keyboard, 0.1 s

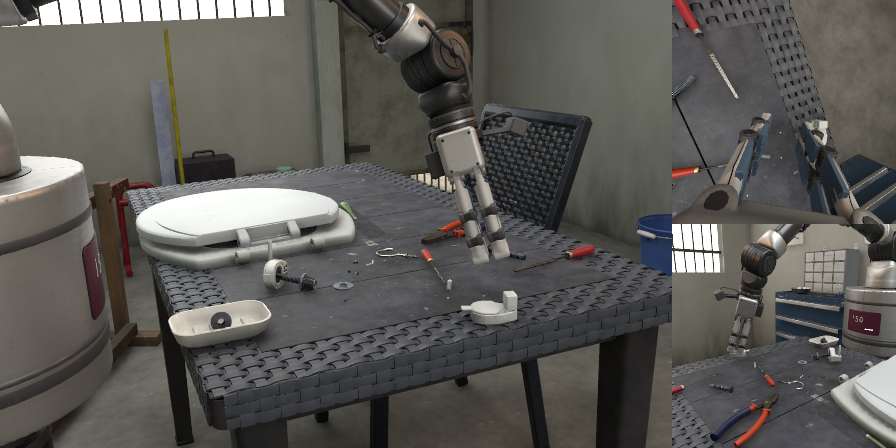R 194 283 881, 24 94 -23, -21 -18 -96, 44. Camera 356, -1 27 96, 100 5 0

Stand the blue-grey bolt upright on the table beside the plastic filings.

> d8 f1 w20 k1 e2 l4
